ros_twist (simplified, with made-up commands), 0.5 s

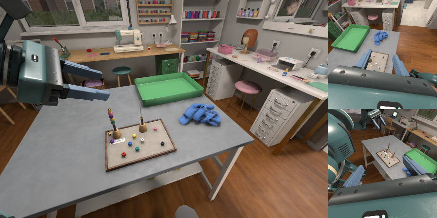R 294 -256 433, 21 90 -38, 93 -6 37, 110. L 366 193 384, 62 -59 -51, -77 -57 -28, 60. Base. Camera 115 12 523, 79 11 -61, 14 -99 0

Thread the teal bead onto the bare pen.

right_twist: {linear: {x: 0.000, y: 0.000, z: 0.000}, angular: {x: 0.00, y: 0.00, z: 0.00}}
right_gripper: {position: 0.110}
left_twist: {linear: {x: 0.060, y: -0.019, z: -0.187}, angular: {x: -0.01, y: 0.39, z: 0.56}}
left_gripper: {position: 0.027}
cmd_vel: {linear: {x: 0.000, y: 0.000}, angular: {z: 0.000}}
